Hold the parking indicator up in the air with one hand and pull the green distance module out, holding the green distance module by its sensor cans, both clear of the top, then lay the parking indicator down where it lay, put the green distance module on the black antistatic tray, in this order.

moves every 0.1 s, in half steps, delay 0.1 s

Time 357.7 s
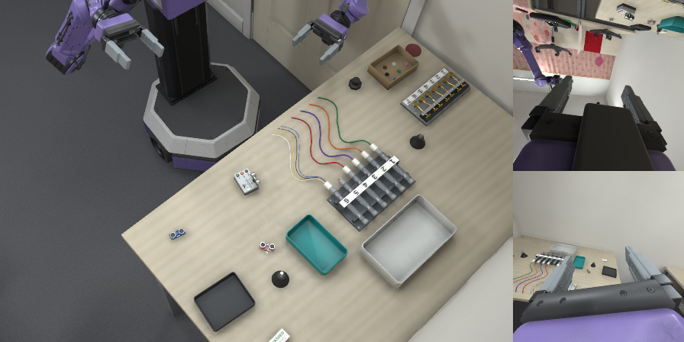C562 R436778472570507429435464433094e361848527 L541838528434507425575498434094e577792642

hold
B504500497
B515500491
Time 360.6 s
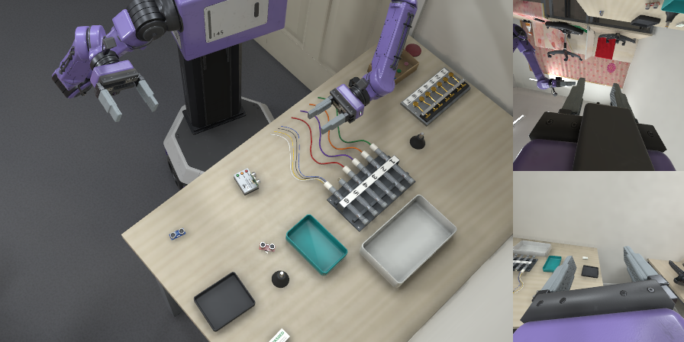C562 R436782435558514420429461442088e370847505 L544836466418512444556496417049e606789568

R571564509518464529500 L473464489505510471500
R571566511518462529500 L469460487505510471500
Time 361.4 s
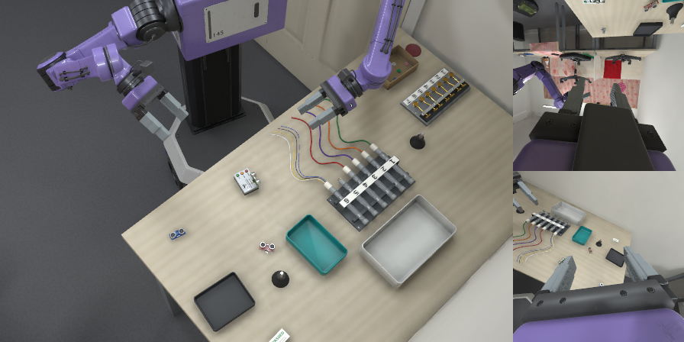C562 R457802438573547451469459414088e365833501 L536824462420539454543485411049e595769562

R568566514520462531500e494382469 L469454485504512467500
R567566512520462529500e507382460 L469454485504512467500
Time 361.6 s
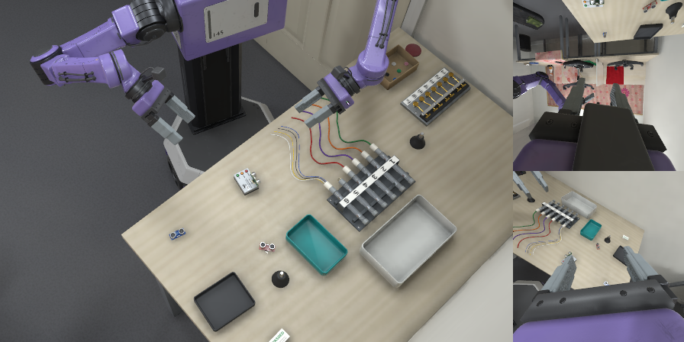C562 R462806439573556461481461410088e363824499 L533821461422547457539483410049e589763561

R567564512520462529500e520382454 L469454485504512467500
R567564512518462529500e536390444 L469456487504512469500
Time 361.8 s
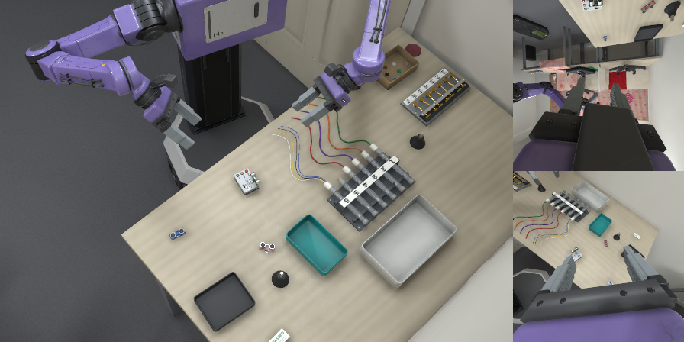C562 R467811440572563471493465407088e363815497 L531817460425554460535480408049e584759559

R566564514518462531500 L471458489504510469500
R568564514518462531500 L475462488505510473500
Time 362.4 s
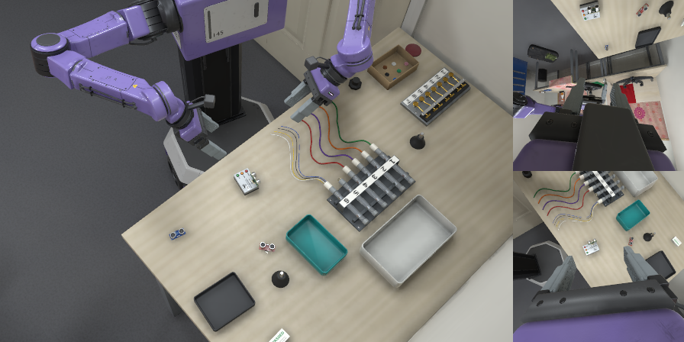C562 R481826442559581501527482406088e374793483 L526809457436570468523477405049e570750556

R557554512517466527500
R551548511515470524500
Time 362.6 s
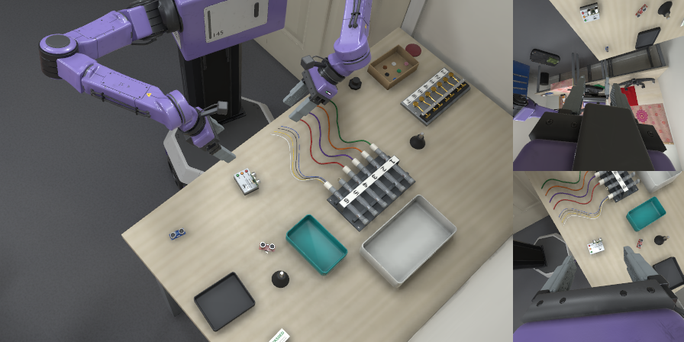C562 R486830443552585511538489408088e382787478 L525808457438572469521477405049e567749555

R540538509512476520500
R530528507509482515500
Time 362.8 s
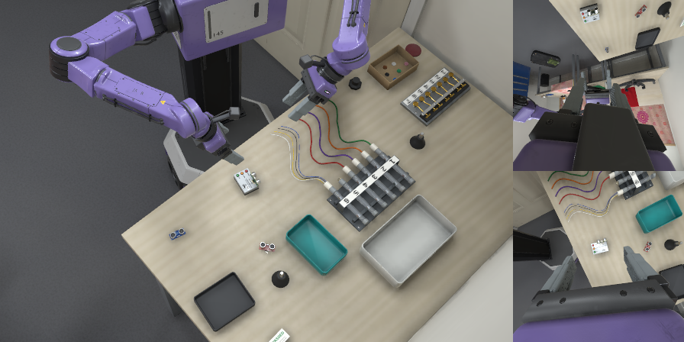C562 R489834444545588518545495411088e389784474 L524807457439573469521477405049e566749555

hold
hold
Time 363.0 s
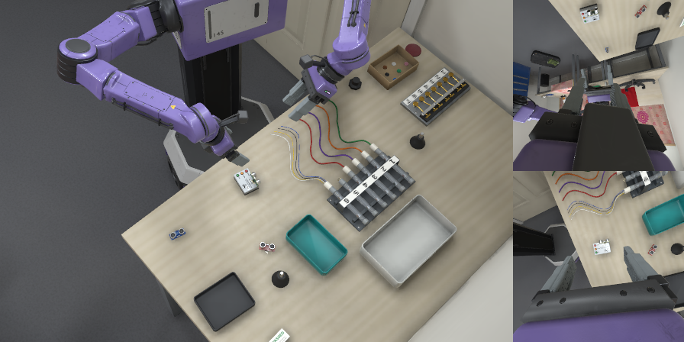C562 R492836444540589522550499413088e394783472 L525807457439573469521477405049e566749555

hold
hold
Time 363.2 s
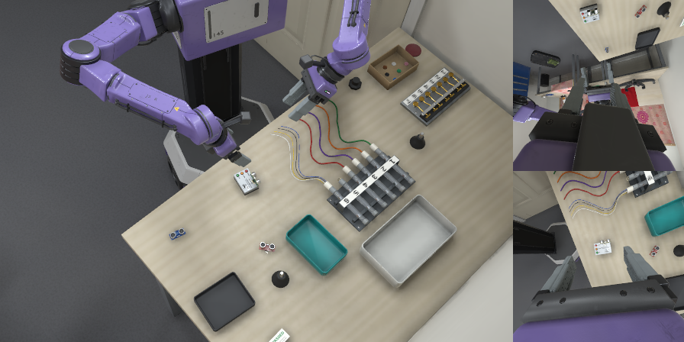C562 R492837445539589523551500414088e396782471 L525807456439573469521477405049e566749555

L500500500
hold
R500502500
R500508500e500506500 L500506500e500508498
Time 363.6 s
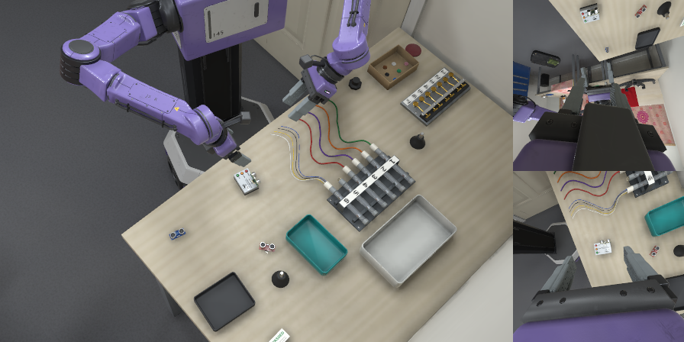C562 R492837445539589523551500414088e397782471 L525807456438572469521477405049e566749555

R500518500e500516500 L500518500e500518498
R500532500e500532500 L500534500e500534498
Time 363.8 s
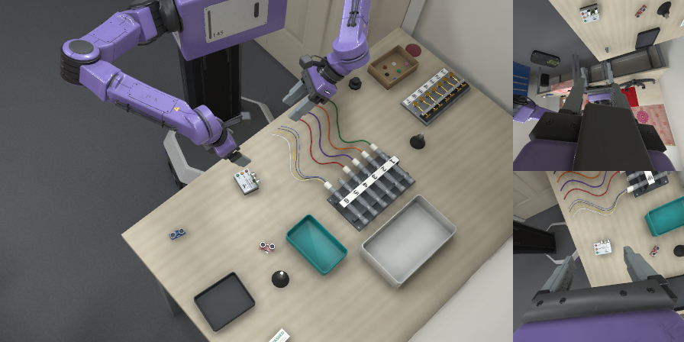C562 R492837445539589523551500414088e397782471 L524807456438572469521477405049e566749555

R500548500e500546500 L500550500e500548498
R500564500e500560498 L500564500e502558498
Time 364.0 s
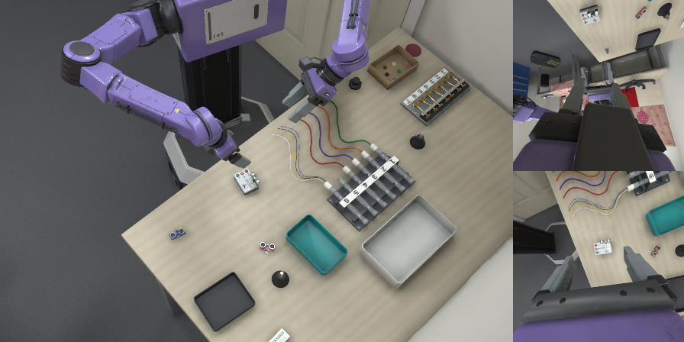C562 R492840445539589523551500414088e397784471 L524810456438572469521477405049e566751555

R500572500e500564498 L500570500e502562498
R500570500e500564498 L500568500e502562498
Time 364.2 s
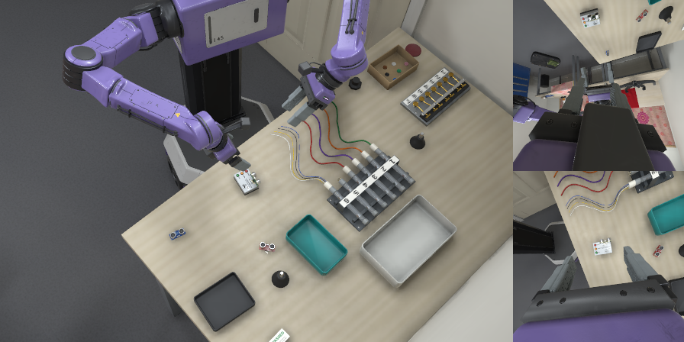C562 R492844445539589523551500414088e397788471 L524815456438572469521477405049e566755555

R500564500e500562498 L500564500e502562498
R500562500e500560500 L500562500e500560498
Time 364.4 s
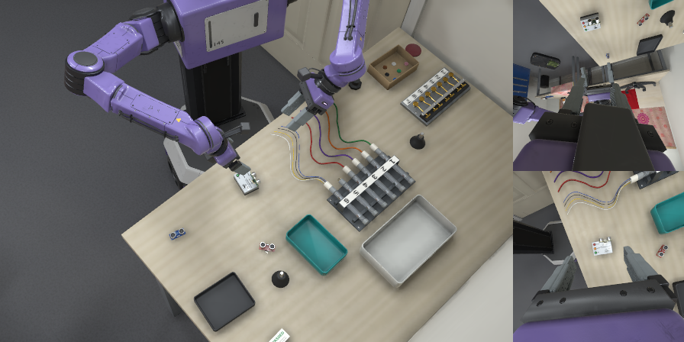C562 R492850445539589523551500414088e397793470 L524820456438572469521477405049e566759555

R500558500e500560500 L500558502e500560500
R500558500e500560500 L500558502e500560500
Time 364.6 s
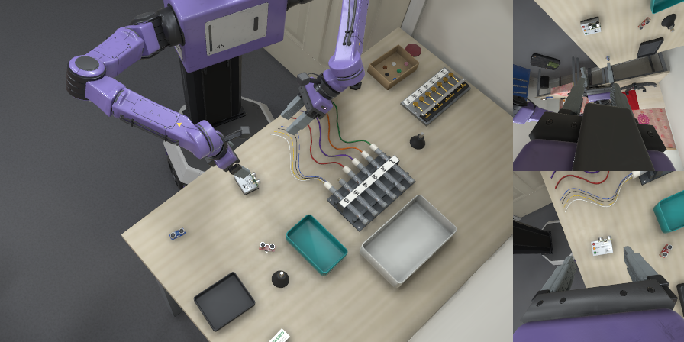C562 R492854445539589523551500414088e397797470 L524825456438572469521477405049e566764555

R500558500e500560500 L500558500e500560500
R500558500e500560500 L500558500e500560500
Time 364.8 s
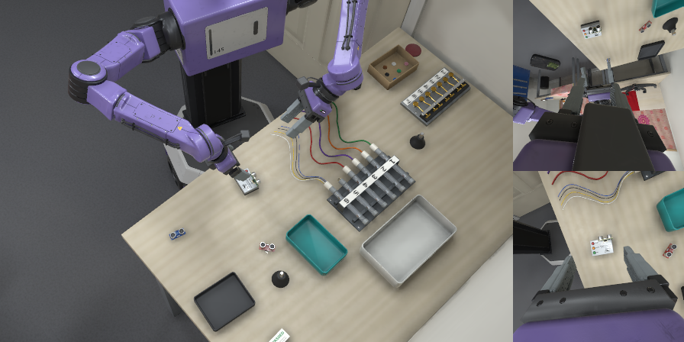C562 R492859445539589523551500414088e397802470 L524829456438572469521477405049e566768555

R500560500e500560500 L500562500e500560498
R500558500e500560500 L500560500e500560500
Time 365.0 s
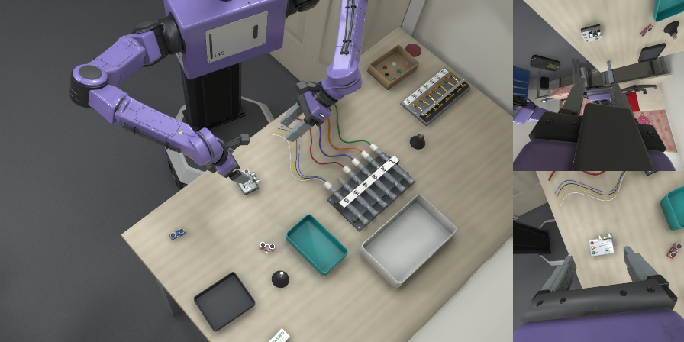C562 R492863445539589523551500414088e397806470 L524833456438572469521477405049e566773555

R500560500e500560500 L500560500e500560500
R500558500e500560500 L500558500e500560500
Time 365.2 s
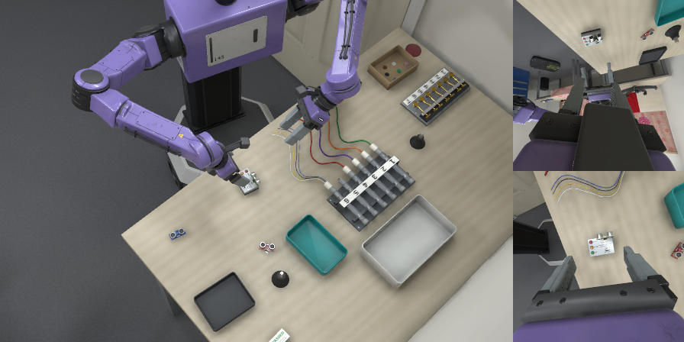C562 R492868445539589523551500414088e397811470 L524838456438572469521477405049e566777555

R500558500e500558500 L500556500e500560500
R500550500e500556502 L500550502e498558502
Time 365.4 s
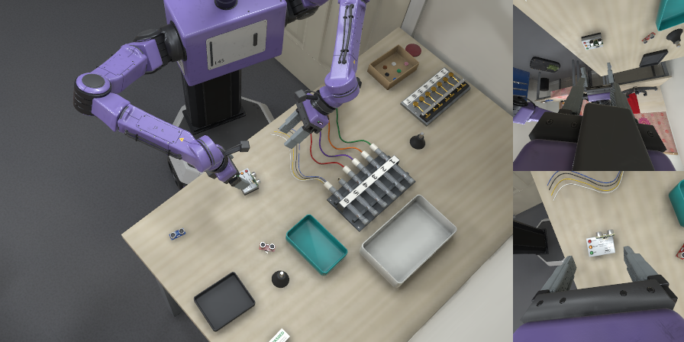C562 R492872445539589523551500414088e397815470 L524842456438572469521477405049e566782555

R500538502e500548502 L500540502e498550502
R500524502 Le498534502
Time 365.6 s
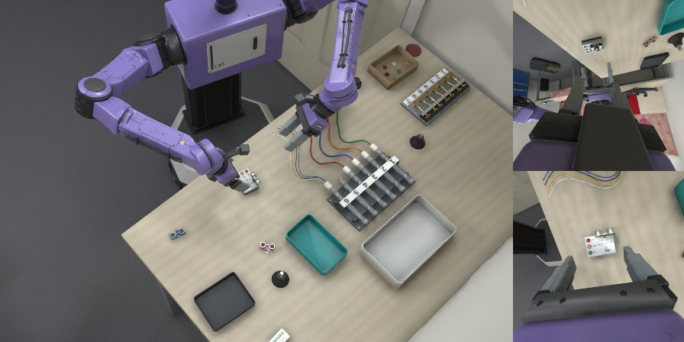C562 R492876444539589523551500414088e397819470 L524846456438572469521477405049e566786555

hold
hold
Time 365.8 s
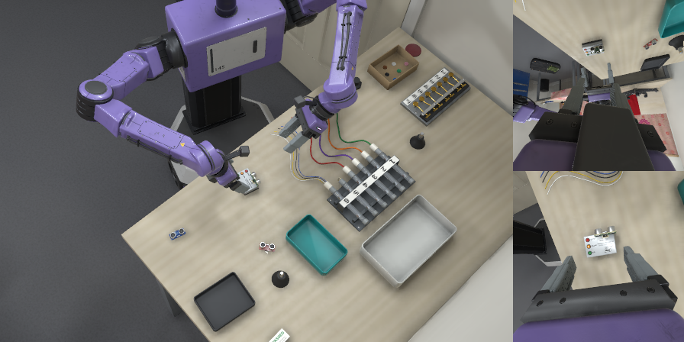C562 R492878445539589523551500414088e397823471 L525848456438572469521477405049e566789555

R500502500
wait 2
R504512501
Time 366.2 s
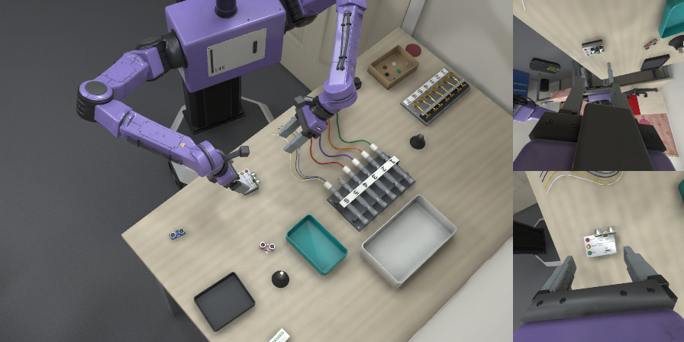C562 R492878445539589523551500414088e397824471 L524848457438572469521477405049e566790555

R511524502
R519540505
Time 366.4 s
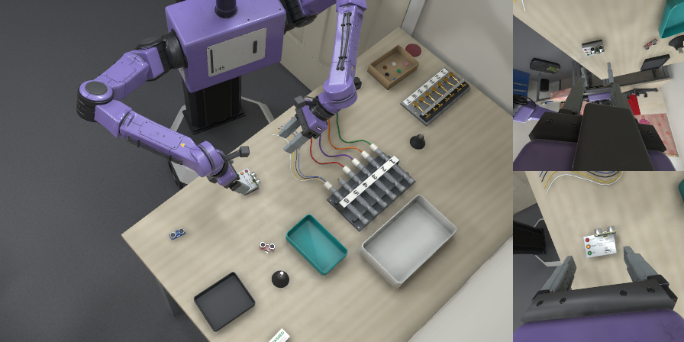C562 R493878445539589523551500414088e397824471 L524848457438572469521477405049e566790555

R523548506
R524552508
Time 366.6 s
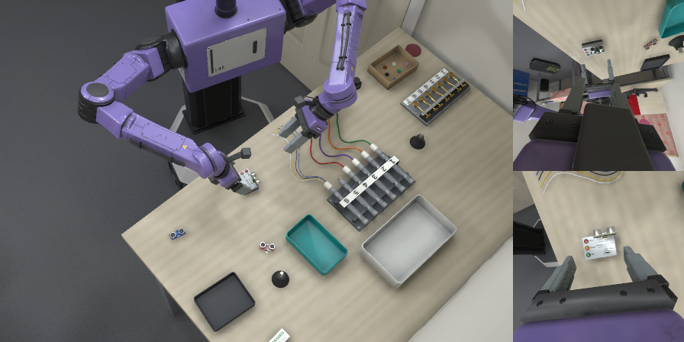C562 R494881445539589523551500414088e397824470 L524848457439572469521477405049e566790555

R522550510
R520544510
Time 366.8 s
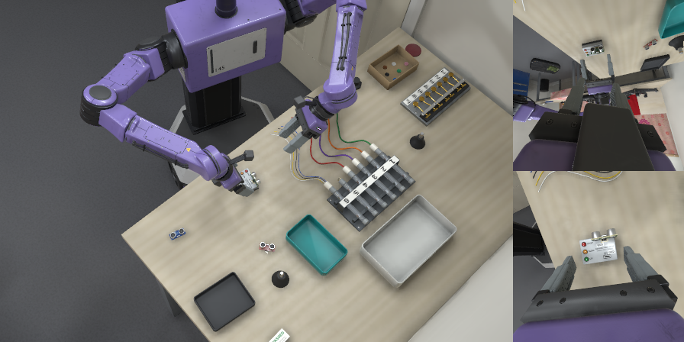C562 R496885445539589523551500414088e399825469 L525848457438572469521477405049e566790555

R516538509
R512526508
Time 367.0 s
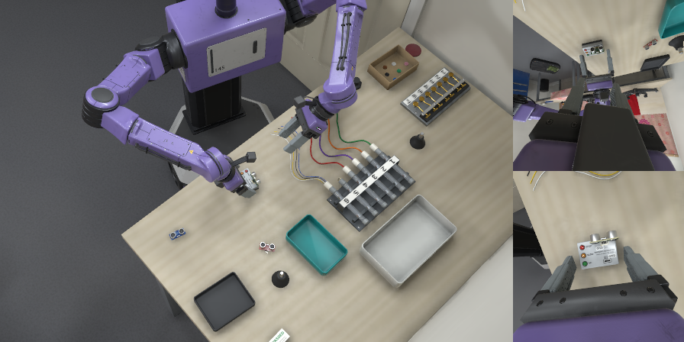C562 R497889446539589523551500414088e400826468 L525848457439572469521477405049e566790555

hold
hold
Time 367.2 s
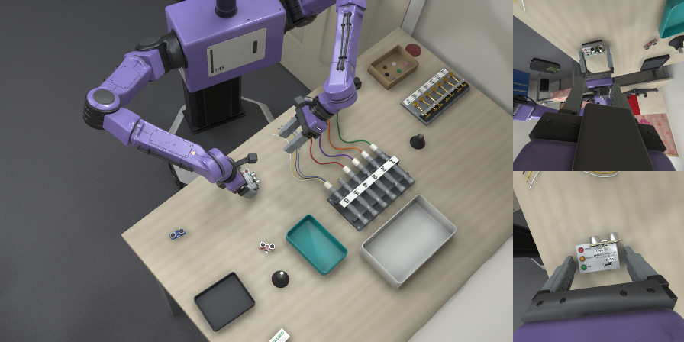C562 R498891447539589523551500414088e401827467 L525848457439572469521477405049e566790555

R500502500500500500460
R500500500500500500460
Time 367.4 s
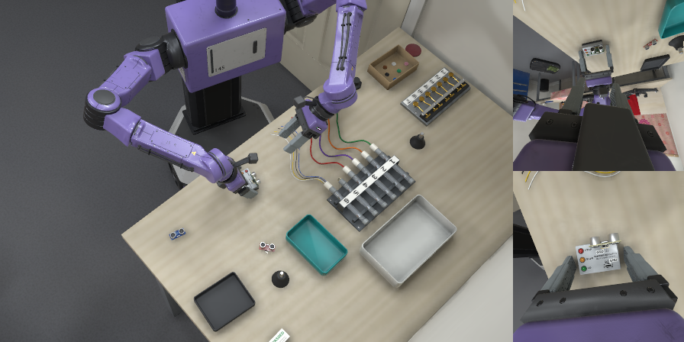C562 R498891447539589523551500414088e401827467 L524848457438572469521477405049e566790555

R500500500500500500460
R500500500500500500490
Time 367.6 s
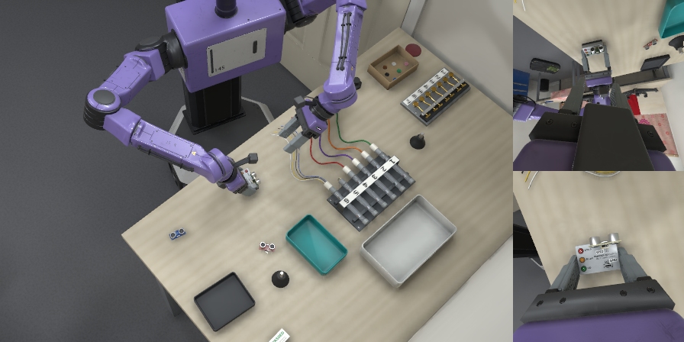C562 R498891447539589523551500414069e401827467 L524848457438572469521477405049e566790555

R500500500500500500490
R500500500500500500490
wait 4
R500484500 L498500498
R500466500 L498502498500502500500
R504436501499502496500e494476511 L496502499
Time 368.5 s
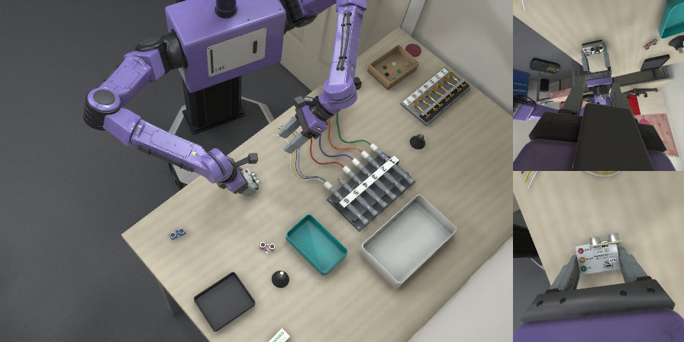C562 R498891447539589523551500414069e401827467 L524848457438572469521477405049e566790555

R509416504497506493500 L496504499
R521412512495512483500 L494506499
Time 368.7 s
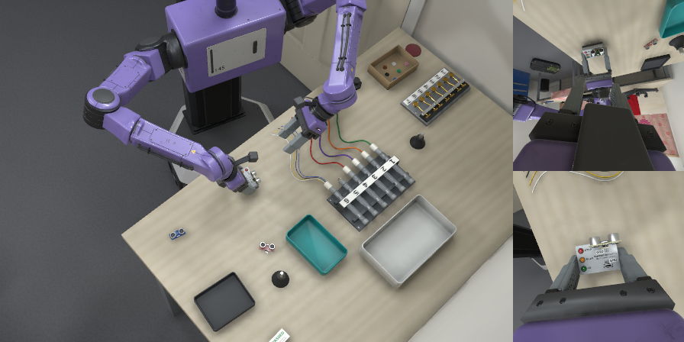C562 R498888447539589523551500414069e401826468 L524849456438572469520477405049e566790555

R532418518491520475500 L493508497
R541428523492526467500 L491508498
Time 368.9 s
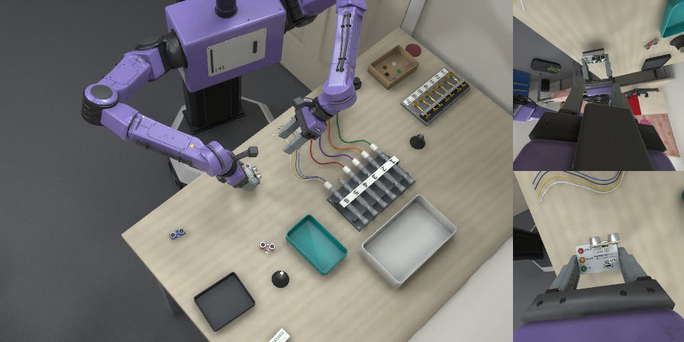C562 R499881447542588521549498413069e400824469 L524849456438572469520477405049e566790554

R543438524491528463500 L491508496
R543442524491528461500 L491508496
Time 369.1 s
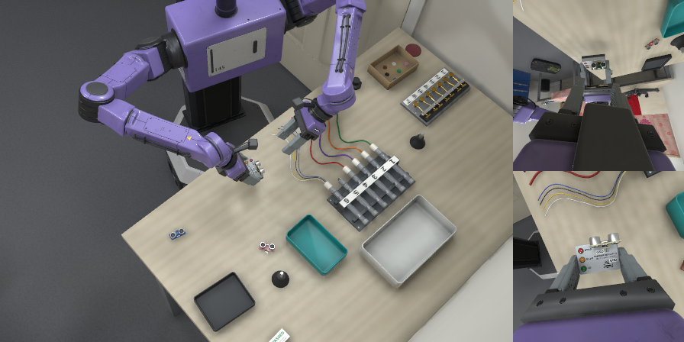C562 R502875449550585516543492410069e397824470 L523850456438572469520477405049e566790554

R539450523489526463500 L493508497
R534456520492522469500 L493508497
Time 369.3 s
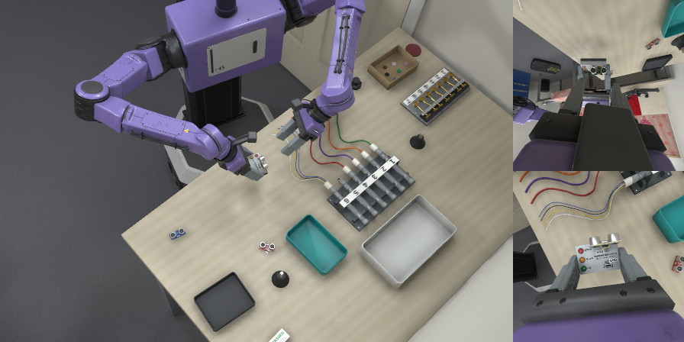C562 R505871451559580510535486407069e394824472 L523850456438572470520477405049e566791553

R527466515493518475500 L493508497
R518476511
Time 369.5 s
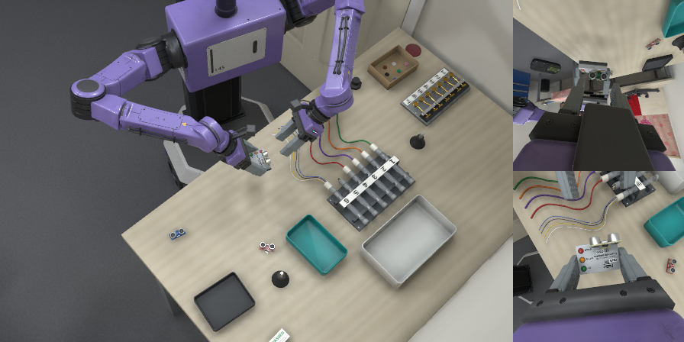C562 R508868452566575504527481406069e391825473 L522851455438573470520477405049e565791553

R509486506498506490500 L496506499
hold
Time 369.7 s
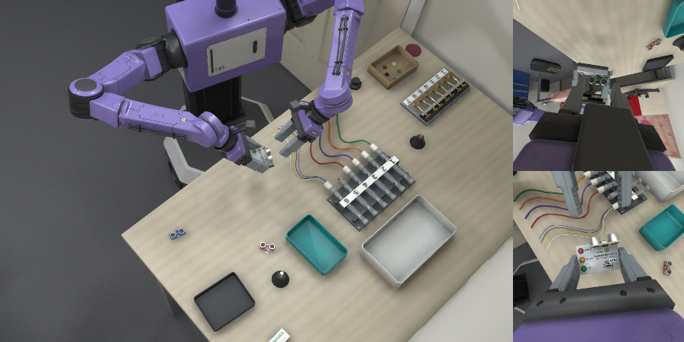C562 R510865453570571500523478405069e390825474 L522851455438573470520477405049e565791553

hold
R502498502500500498500
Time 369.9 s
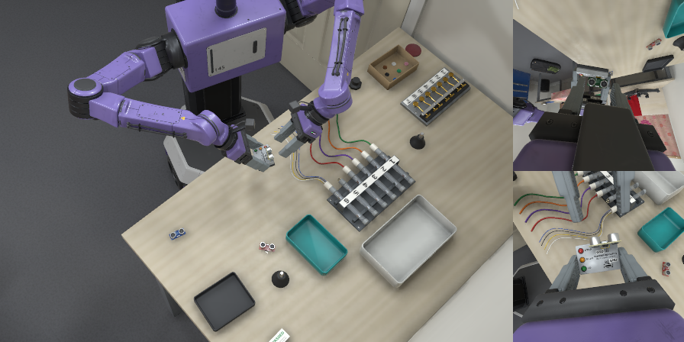C562 R510865453571570500521478405069e390825474 L521852455438572470520477405049e565791553

L500500500
hold
R500500500
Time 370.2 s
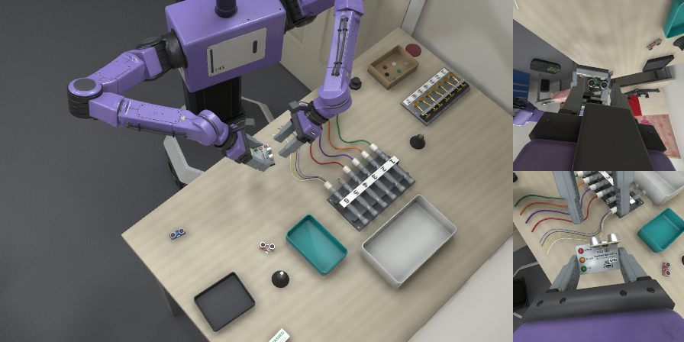C562 R511864454572570499521477405069e390825474 L521852455438572469520477405049e565791552

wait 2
L493506497
L486514492502498500500
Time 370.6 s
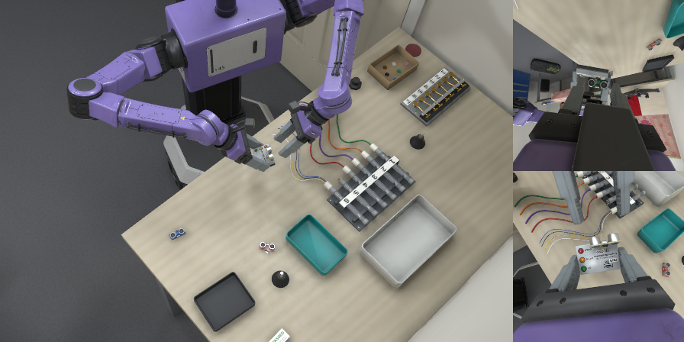C562 R511864454572570499521477405069e390825474 L521852455438572469520477405049e565791552

L482520491
L480522490
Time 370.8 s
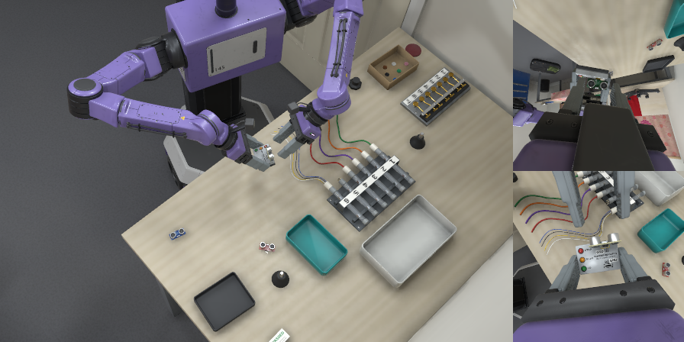C562 R511864454572570499521477405069e390825474 L520853454438573470520477405049e565791552

L480522492
L482520491
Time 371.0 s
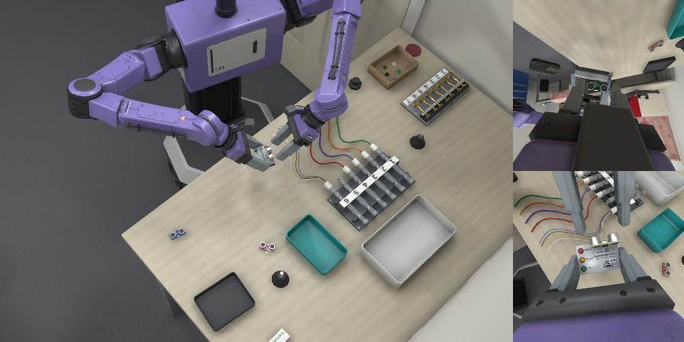C562 R511864454572570499521477405069e390825474 L519855454439573470521478405049e564791551

hold
hold
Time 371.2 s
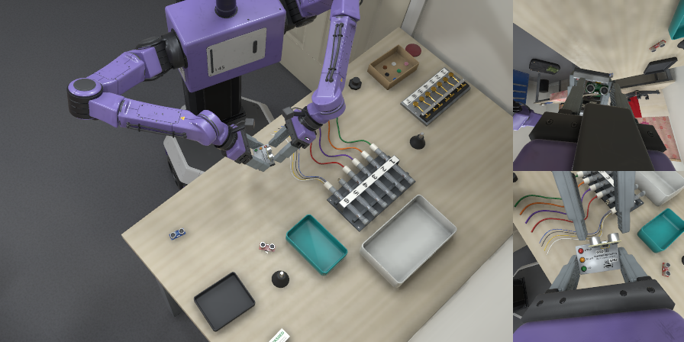C562 R511864454572570499521477405069e390825474 L517856453439573470521478405049e563792549

hold
L500500500500500500460
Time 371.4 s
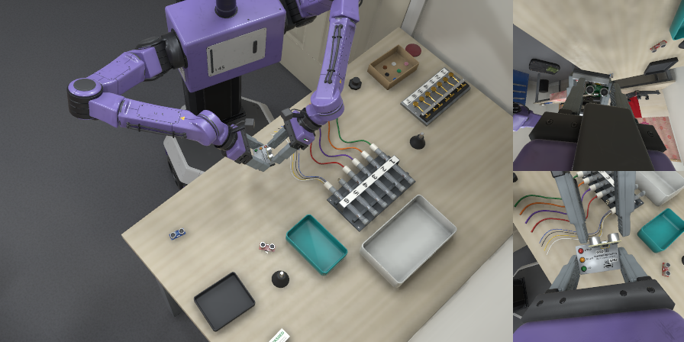C562 R511864453572570499521477405069e390825474 L517857453439573470521478405049e563792549

L500500500500500500460
L500500500500500500460
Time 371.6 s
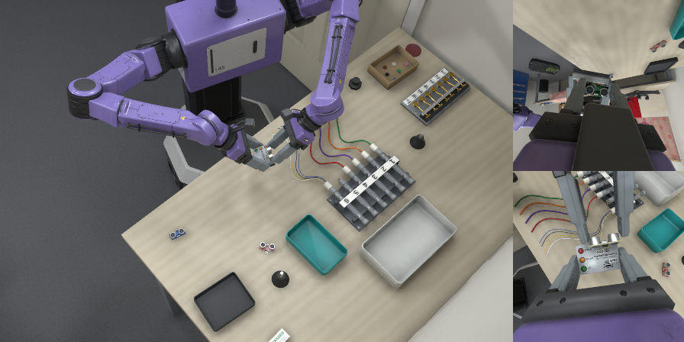C562 R511864453572570499521477405069e390825474 L517857453439573470521478405041e563792549

L500500500500500500490
L500500500500500500490
L500500500500500500490
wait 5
L498496500
L496490503
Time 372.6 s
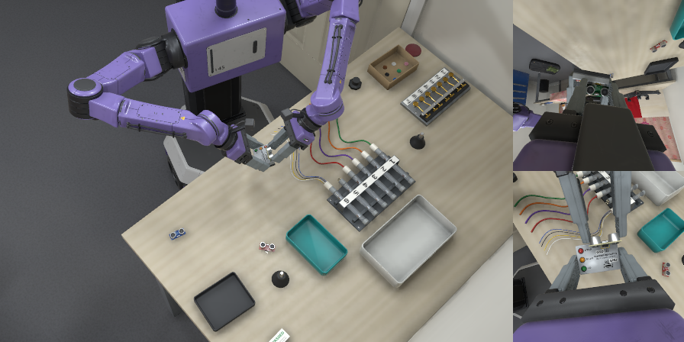C562 R511864453572570499521477405069e390825474 L517857453438573470521478405041e563792549

L494484503
L493482503
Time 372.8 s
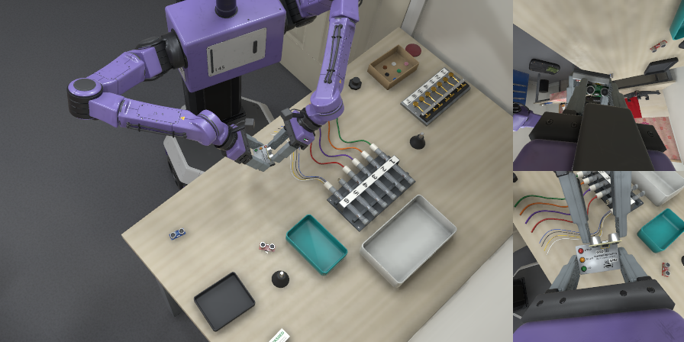C562 R511864454572569499521477405069e390825474 L517856453439573470521478405041e563792549

L491480504
L493480503
